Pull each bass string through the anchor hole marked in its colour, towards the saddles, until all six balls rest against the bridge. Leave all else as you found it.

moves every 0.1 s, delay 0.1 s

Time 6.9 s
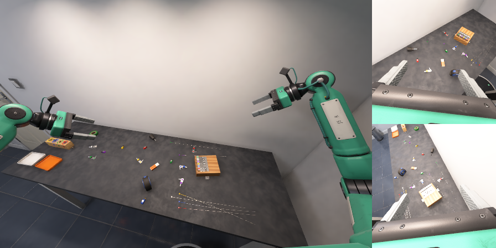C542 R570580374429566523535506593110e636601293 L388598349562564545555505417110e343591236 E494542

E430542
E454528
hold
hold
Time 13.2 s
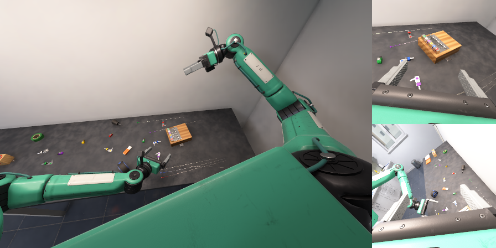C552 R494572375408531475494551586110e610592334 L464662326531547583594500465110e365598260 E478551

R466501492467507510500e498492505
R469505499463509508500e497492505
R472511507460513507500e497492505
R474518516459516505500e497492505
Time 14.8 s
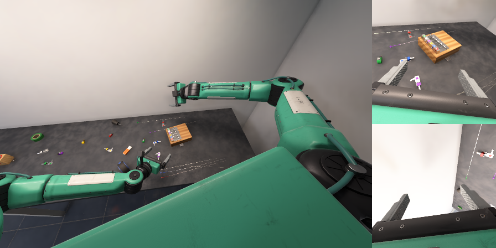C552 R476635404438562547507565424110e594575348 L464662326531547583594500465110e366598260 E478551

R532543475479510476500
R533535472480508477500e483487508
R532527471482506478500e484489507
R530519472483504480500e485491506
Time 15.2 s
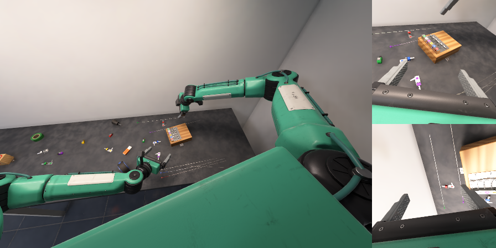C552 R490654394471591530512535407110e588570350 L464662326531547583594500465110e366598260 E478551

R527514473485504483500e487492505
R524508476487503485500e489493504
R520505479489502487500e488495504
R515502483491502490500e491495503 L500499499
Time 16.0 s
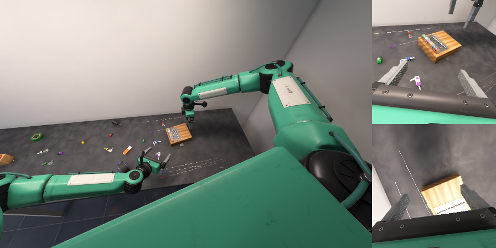C552 R506661378506600501513500401110e583565352 L464662326531547583594500465110e366598260 E478551

R500499499
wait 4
R499498498
hold
hold
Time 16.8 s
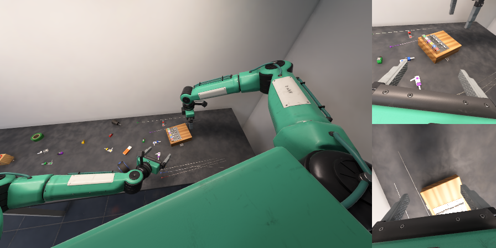C552 R506660378506600501513500401110e583565352 L464662326531547583594500465110e366598260 E478551

hold
R497500506500500500460 L500499499500500500460
R493502515500500500460 L500499499500500500460
R487506528500500500460 L500500499500500500460
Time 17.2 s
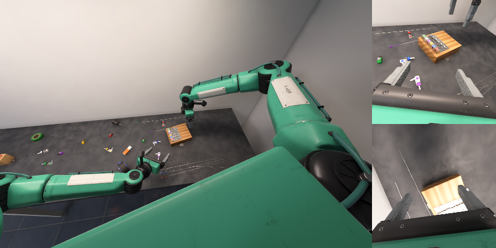C552 R504661382506600500513500401078e580566353 L464662326531547583594500465075e365598261 E478551

R483508539500500500460 L500500499500500500460
R481509544500499500460e460513505 L500499499500500500460
R481510544501499500472e455514504 L500499499500500500460
R483514537 L500499499500500500474
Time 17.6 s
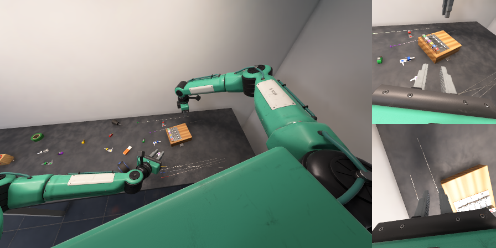C552 R496666400506600500514499401011e565572355 L464662326531547583594500465004e366598260 E478551

R486520529
R490527522
R493532515501499500500
R496527509
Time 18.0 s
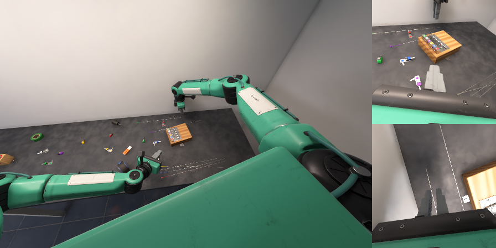C552 R491677411506600500514499401011e550583353 L465662326531547583594500465000e366598260 E478551

R498518505
R500508502
hold
hold
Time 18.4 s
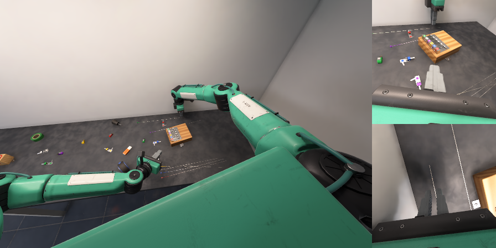C552 R490683413506600501514500401011e545587351 L465662326531547583594500465000e366598260 E478551

hold
hold
R498501498
R496504497
R494507496500499500500
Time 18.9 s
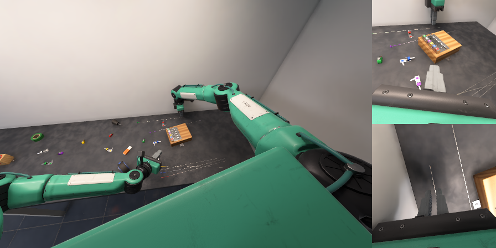C552 R490683413506600501514500401011e544588351 L464662326531547583594500465000e366598260 E478551

R493509496500498500500
R495509497
R499508498
R500505498
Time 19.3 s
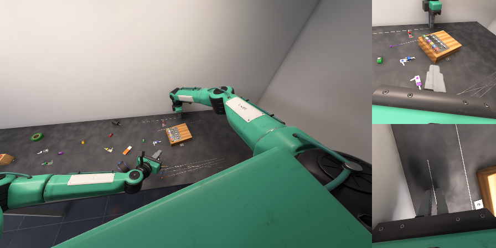C552 R487688412506600501516500401011e540591349 L465662326531547583594500465000e366598260 E478551

R501502498
R501500498
hold
hold
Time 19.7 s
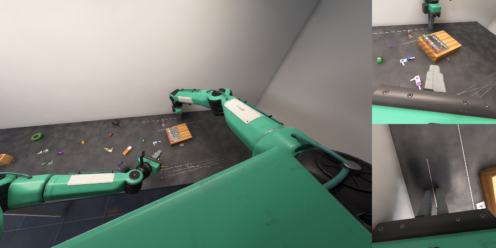C552 R487689412506600501516500401011e539592348 L465662326531547583594500465000e366598260 E478551

hold
hold
hold
R502498498
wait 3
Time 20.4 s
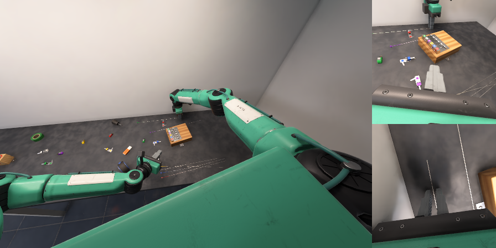C552 R488689412506600501516500401011e540592349 L465662326531547583594500465000e366598260 E478551

R500501498
R500502498
R501502498
hold
hold
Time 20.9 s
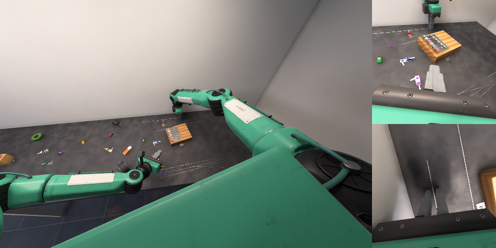C552 R487689412506600501516500401011e539592349 L464662326531547583594500465000e366598261 E478551

R500500498
hold
hold
R499502498
hold
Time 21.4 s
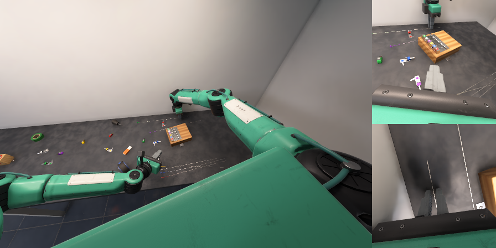C552 R487689412507600501516500401010e539592349 L464662326531547583594500465000e366598261 E478551

R499502498500500501490
hold
R500502497
hold
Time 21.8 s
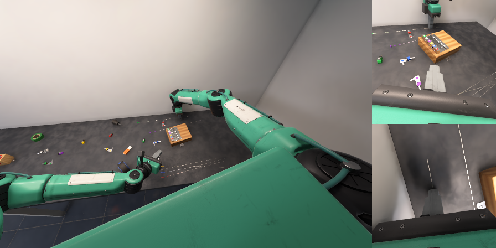C552 R487689412506600501516500401000e539592349 L464662326531547583594500465000e366598261 E478551

hold
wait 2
R500500497
R500498497
R500492497e498494503
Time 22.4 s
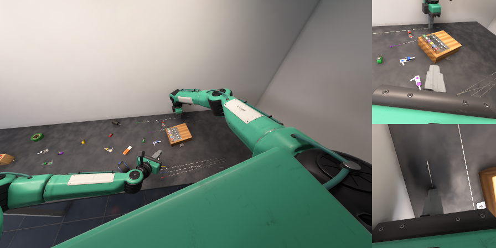C552 R487689412506600501516500401000e540592349 L465662326531547583594500465000e366598260 E478551

R500486496
R499479495
R499477492
R499479493
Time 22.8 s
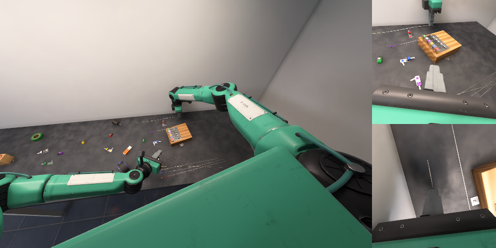C552 R486681410506600501516500401000e545585352 L465662326531547583594500465000e366598260 E478551

R499486494
R499492496
hold
hold
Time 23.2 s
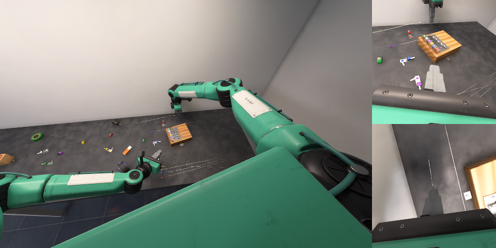C552 R486678409506600501516500401000e547583352 L465662326531547583594500465000e366598260 E478551

hold
hold
hold
R500499499
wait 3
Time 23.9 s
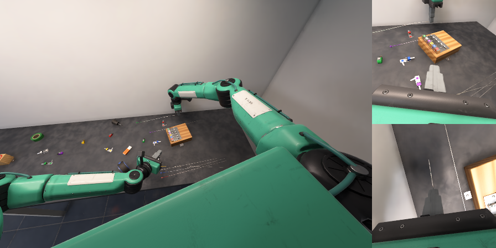C552 R486678409506600501516500401000e547583352 L465662326531547583594500465000e366598260 E478551

R499494498
R497487497500499500500
R495475495
R493465493500499500500e502479505
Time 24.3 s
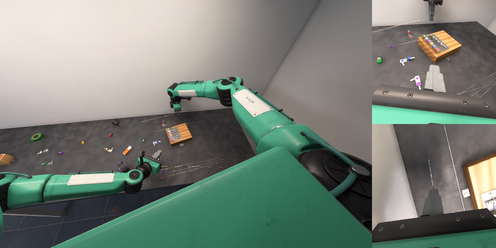C552 R484672408506600501517500401000e548580353 L465662326531547583594500465000e366598260 E478551

R490457492500498500500
R488453490500498500500
R488451489500498500500
R487450488500498500500e498472503
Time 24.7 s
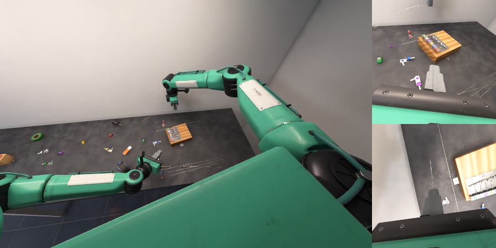C552 R480653404506600501520500402000e552568355 L465662326531547583594500465000e366598260 E478551

R485449484500497499500
R484449480500497499500
R483450477499497499500
R482452476499497499500e492474498
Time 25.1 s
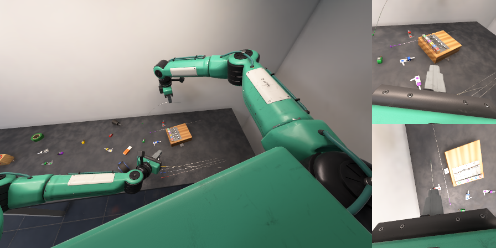C552 R473631396507600502524500403000e552555356 L465662326531547583594500465000e366598260 E478551

R479458472500496499500
R475466466500496499500
R469477460500496499500
R464487456500495499500
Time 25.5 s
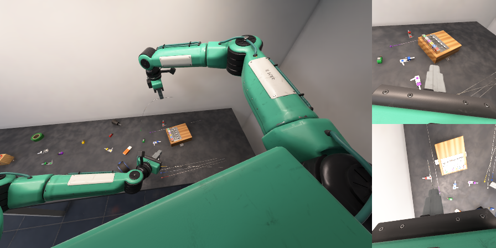C552 R461616382508600503530500405000e546547355 L464662326531547583594500465000e366598260 E478551

R461495452500495499500e466496494
R460499451501495498500e461497492
R461502455501493498500e459500490
R463504460501492498500e459502488
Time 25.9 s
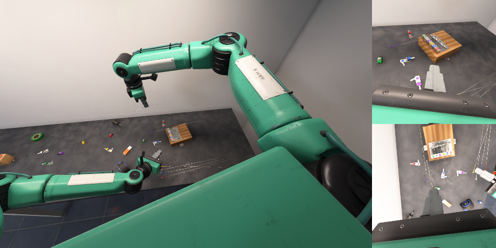C552 R444615361511599505539500408000e530545352 L465662326531547583594500465000e366598261 E478551

R467506468501490497500e458503486
R471509476502489496500e459505485
R476515482502491496500e465511486
R481520486502493497500
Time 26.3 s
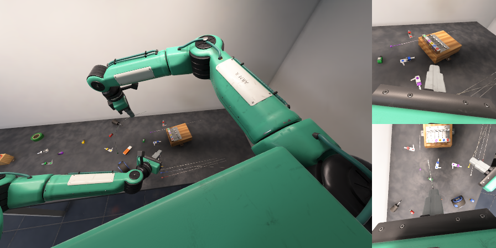C552 R431620350516598509552500414000e514547345 L465662326531547583594500465000e366598261 E478551

R488525492501495499500
R496529497501498500500
R506533502
R514534507
